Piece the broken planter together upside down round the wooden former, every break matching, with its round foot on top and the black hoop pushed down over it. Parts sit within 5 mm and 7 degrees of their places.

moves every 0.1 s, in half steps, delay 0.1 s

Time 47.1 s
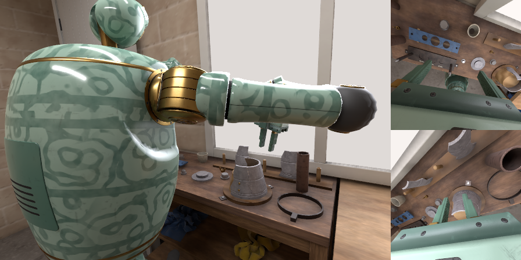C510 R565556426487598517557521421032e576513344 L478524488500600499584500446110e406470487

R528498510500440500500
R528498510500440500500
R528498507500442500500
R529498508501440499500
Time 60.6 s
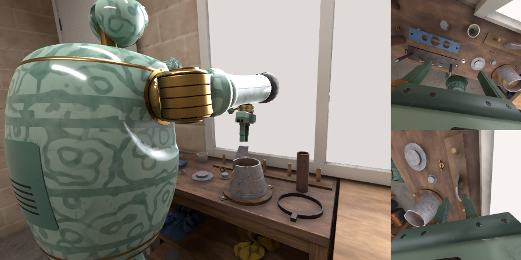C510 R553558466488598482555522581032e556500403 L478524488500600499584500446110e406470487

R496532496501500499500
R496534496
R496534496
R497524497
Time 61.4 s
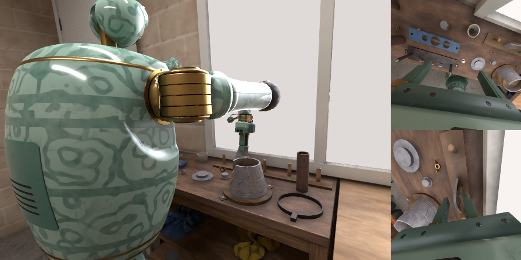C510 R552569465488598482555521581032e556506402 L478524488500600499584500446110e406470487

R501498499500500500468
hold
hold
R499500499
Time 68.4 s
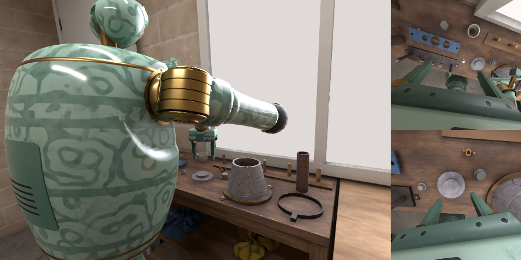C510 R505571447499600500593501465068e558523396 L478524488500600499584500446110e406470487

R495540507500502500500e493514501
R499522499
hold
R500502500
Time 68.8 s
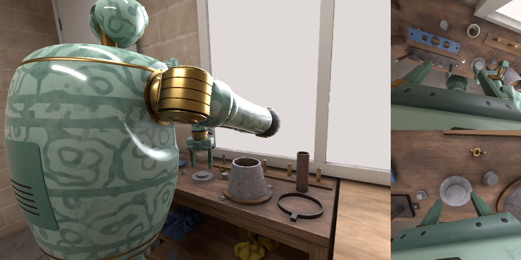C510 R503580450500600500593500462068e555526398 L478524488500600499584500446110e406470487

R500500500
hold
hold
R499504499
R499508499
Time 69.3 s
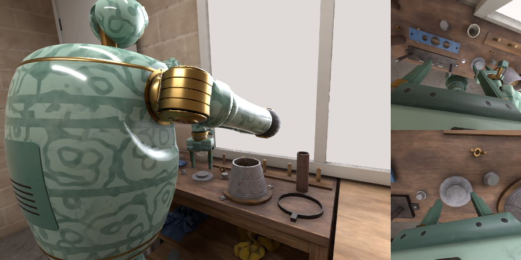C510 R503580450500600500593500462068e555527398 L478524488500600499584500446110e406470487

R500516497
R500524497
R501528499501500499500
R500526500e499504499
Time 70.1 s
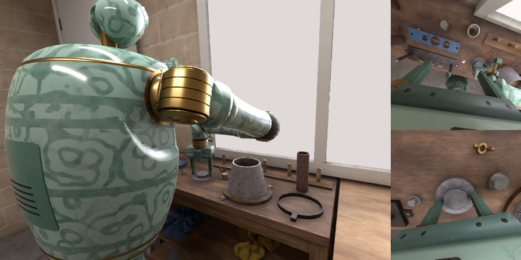C510 R503588450500600500593500462068e554529397 L478524488500600499584500446110e406470487

hold
hold
R499498499500500500460
R499498499500500500460
R500500500500500500460
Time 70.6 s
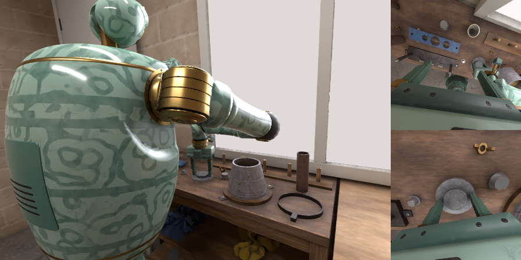C510 R503589450500600500593500462053e554529397 L478524488500600499584500446110e406470487

R500500500500500500490
R500500500500500500490
R500500500500500500490
R501498499
R501488499
R503472497
R510450488503500500500
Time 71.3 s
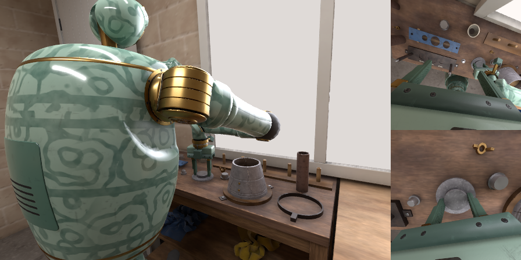C510 R503588450500600500593500462053e554529397 L478524488500600499584500446110e406470487

R522430477
R538416462
R552410447
R558410439
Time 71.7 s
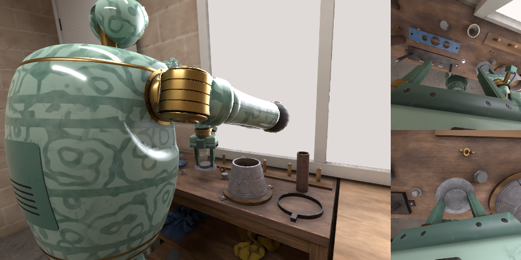C510 R508574445500600502593501462053e561520393 L478524488500600499584499446110e406470487

R562412435
R569428431
R577448424
R581468420
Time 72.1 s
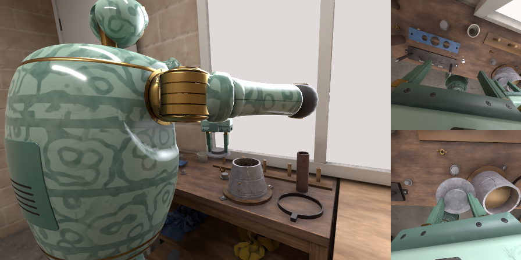C510 R520558433500600502593501462053e572509376 L478524488500600499584499446110e406470487

R579486424
R565500438
R546510455
R527514473
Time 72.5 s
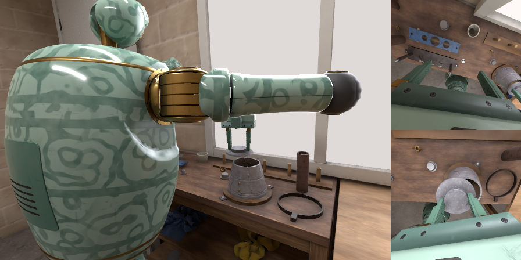C510 R537553417499600502593501462053e577505352 L478524488500600499584499446110e406470487

R513512488
hold
hold
hold
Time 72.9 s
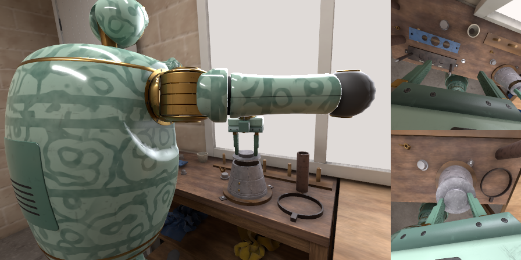C510 R543556412500600501593501462053e577505347 L478524488500600499584500446110e406470487

R499498499
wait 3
R500500500
R500504500
R497508500
R497510500499500499500
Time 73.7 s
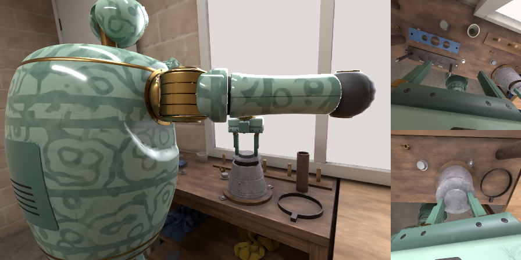C510 R543556412500600501593501462053e577506347 L478524488500600499584500446110e406470487

R499510499
R499510499
R500508500
R500506500
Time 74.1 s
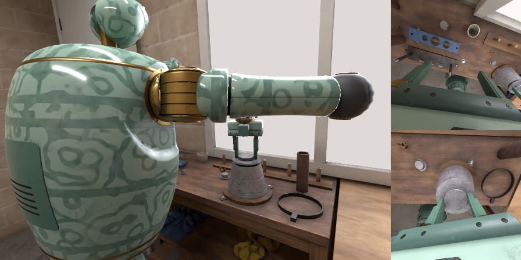C510 R542559412500600500593500462053e577507347 L478524488500600499584500446110e406470487

R499504499
R499502499
hold
hold
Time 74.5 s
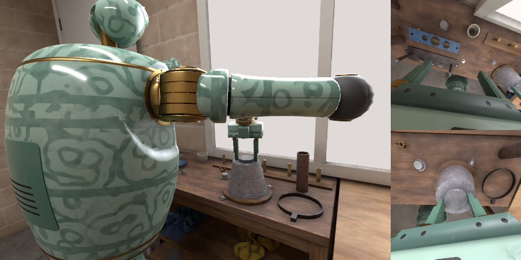C510 R542561412500600500593500462053e577507347 L478524488500600499584500446110e406470487

R500500500500500500500
hold
hold
R499500499500500500511
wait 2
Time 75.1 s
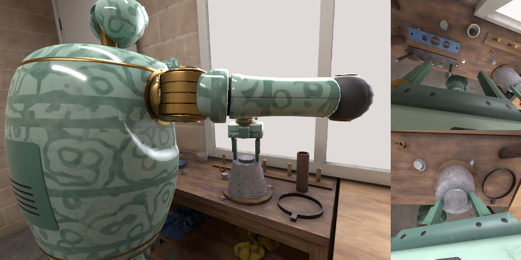C510 R542561412500600500593500462063e577507347 L478524488500600499584500446110e406470487

R500500500
R500498500
R500490500
R499478499
R500468494
R505466487500502500500
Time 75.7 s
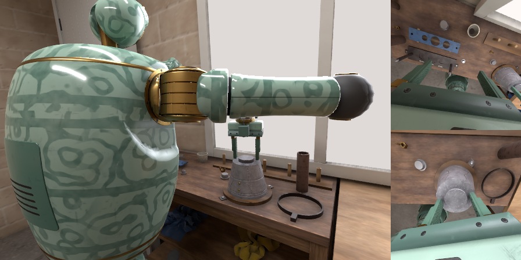C510 R542558412500600500593500462064e577507347 L478524488500600499584500446110e406470487

R512474472499504501500
R522484453494506503500
R532496432491510502500
R540506417491514502500
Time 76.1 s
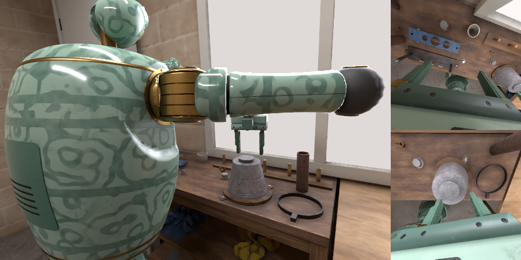C510 R545553406499600499591500460064e576504340 L478524488500600499584499446110e406470487

R543520411490516504500
R543534414491514505500
R541550421491514505500
R540562428490514504500
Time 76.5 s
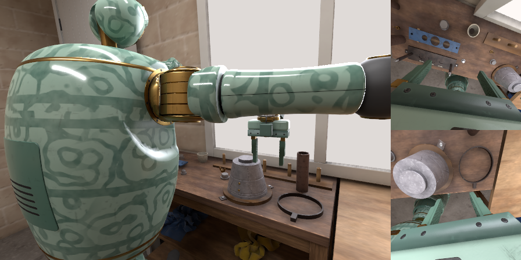C510 R554556390496600493587500451064e571502320 L478524488500600499584499446110e406470487

R537568436490514504500
R533570445493512504500
R523564463496508501500
R512560478497506500500
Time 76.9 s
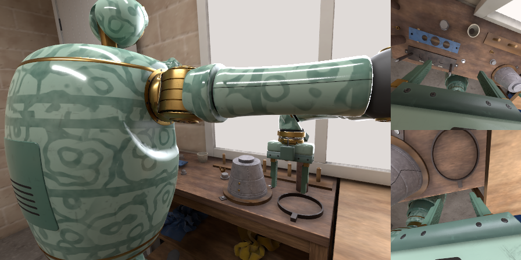C510 R563572374490599487581501441064e566502310 L478524488500600499584499446110e406470487

R505544490
R502526496
R499512499
hold
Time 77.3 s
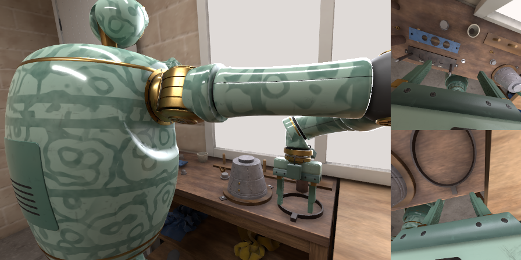C510 R565583371489598486579500439064e566503310 L478524488500600499584500446110e406470487

R500498500
hold
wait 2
R499504501500500500466
R499510501
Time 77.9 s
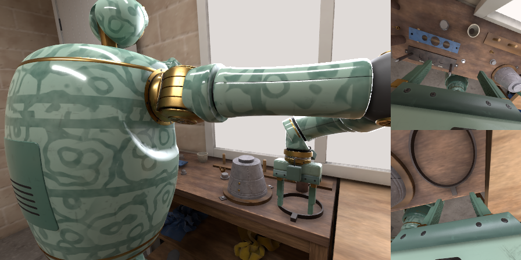C510 R565583371489598486579500439064e566503310 L478524488500600499584500446110e406470487

R501518501
R500524503
R499526501501500501500
R500524500
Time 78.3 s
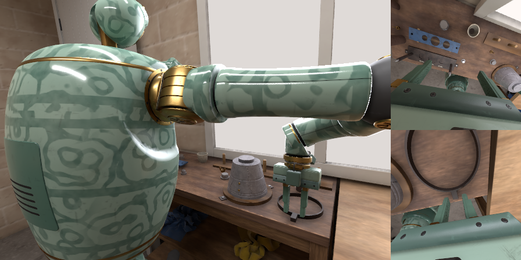C510 R565588372489598486579500439030e567504312 L478524488500600499584500446110e406470487

R500516500
R500510500
R500506500
hold
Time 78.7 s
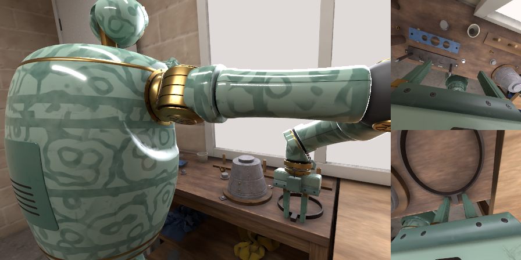C510 R565591372488598487579501439030e568505313 L478524488500600499584500446110e406470487

hold
hold
R500498500500500500470
hold
hold
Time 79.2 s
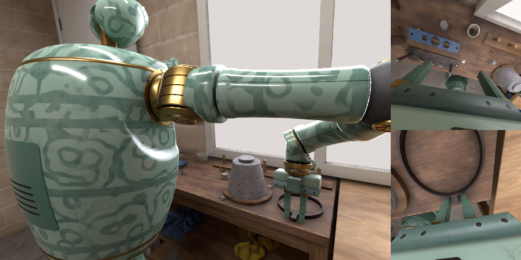C510 R565591372488598487579501439013e568505313 L478524488500600499584500446110e406470487

hold
R499498499
hold
R499494499 L503500494
R499484501 L509500486500498500500
R497466503 L520504471499492501500
R494446503 L530510459494482503500
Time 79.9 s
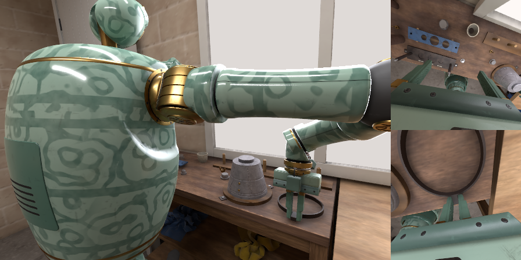C510 R565590372488598487579501439013e568505313 L479524486500600499585500447110e407470487

R487424507 L540516446491472502500
R480406511 L543522441490462504500
R474396516 L545524437487456504500
R469396520 L546526435486456502500
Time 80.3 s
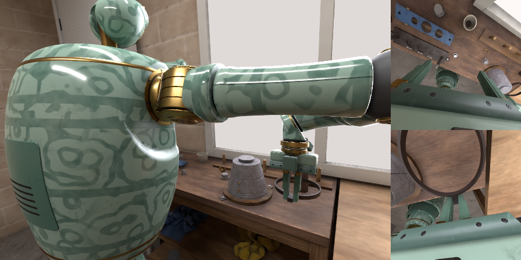C510 R563577373489598487579501439013e566502310 L486527477498600495592499461110e417468484

R465408524 L549528435484456501500
R459430529 L549528435484454501500
R446454539 L549526435484454501500
R431476552e534506569 L551526437485456498500
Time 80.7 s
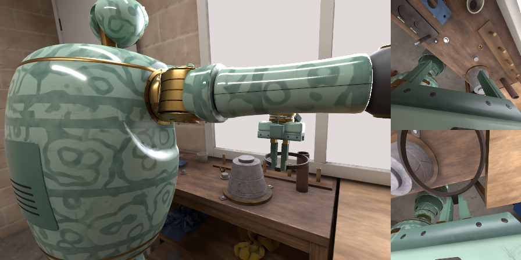C510 R555554378489598486579501439013e568501313 L499533461500598482600500499110e428469480

R423490561e535508588 L552526438485454495500
R423498561 L551526440486454494500
R430508551501498501500 L551526437486454491500
R446512539 L552526438486456491500
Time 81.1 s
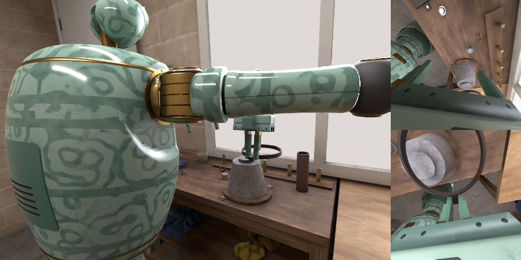C510 R539551390490598485579499439013e575503332 L510540448509596472594501534110e436471476

R464514525 L548524442486458491500
R482512513 L540520452489464491500
R493508504 L531514463493472493500
R497504500 L521508475496482496500
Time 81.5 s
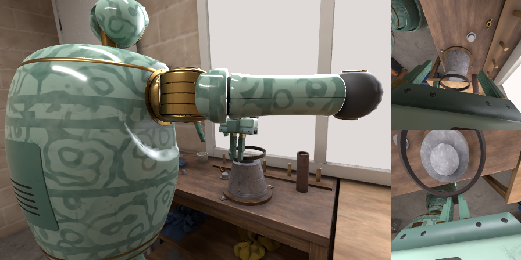C510 R531554396489598486580500440013e576506343 L521545435524592469579501561110e442472472

L510504488497492497500
hold
hold
hold
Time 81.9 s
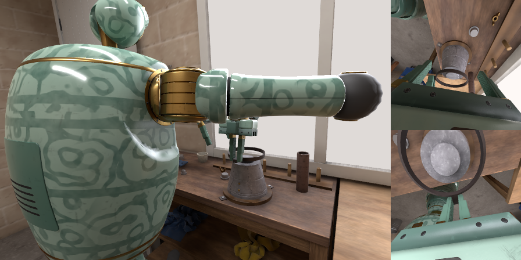C510 R531555396489598486580500440013e576506343 L524546432528591469573501568110e444472471

R500498500
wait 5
L499498499
L499498499500498500500
hold
L499498499
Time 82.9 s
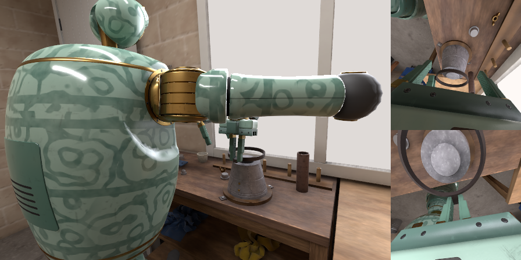C510 R531555397489598486580500440013e576506343 L524546432529591469573500568110e444472471

hold
hold
R500504500
R500512500501502499500
R497526500
